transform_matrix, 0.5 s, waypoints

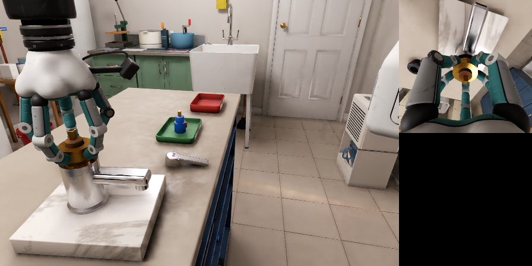R 527 342 142, 0 0 -100, 11 99 0, 44, tips 0 -30 146, 28 -9 146, 17 24 146, -17 24 146, -29 -9 146. Base. Camera 150 504 333, 56 -71 -43, -79 -61 -1
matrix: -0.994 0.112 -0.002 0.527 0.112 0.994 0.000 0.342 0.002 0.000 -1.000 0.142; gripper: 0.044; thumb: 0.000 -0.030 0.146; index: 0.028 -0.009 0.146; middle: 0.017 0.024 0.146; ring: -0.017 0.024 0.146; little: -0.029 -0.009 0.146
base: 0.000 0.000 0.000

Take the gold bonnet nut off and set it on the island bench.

matrix: -0.603 -0.798 -0.002 0.528 -0.798 0.603 0.000 0.341 0.001 0.001 -1.000 0.146; gripper: 0.029; thumb: 0.000 -0.004 0.131; index: -0.006 0.002 0.124; middle: -0.005 -0.007 0.123; ring: 0.004 -0.005 0.124; little: 0.006 0.002 0.124
